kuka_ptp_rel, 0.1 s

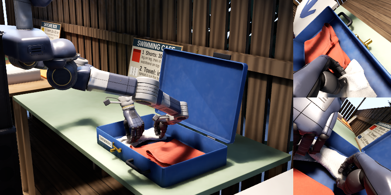R joints 28 74 -116 42 -17 54 78, 592 -105 41, 5 28 -96, 17 94 28, 14, tips 16 34 123, 21 62 125, 4 63 125, -13 65 121, -28 67 110. L joints 8 73 -100 73 86 -52 -26, 444 -77 47, 0 21 -98, -2 98 21, 3, tips 16 -42 122, 20 -61 126, 4 -59 125, -12 -54 122, -28 -56 109. Torso joints 631. Base. Camera -431 -1433 716, 56 78 -28, 81 -58 -1

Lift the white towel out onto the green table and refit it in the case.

R: PTP_REL {A1 -0.13, A2 -1.10, A3 0.53, A4 -1.07, A5 0.25, A6 0.48, A7 -1.19}
R: GRIP(19.6)
L: GRIP(0.0)
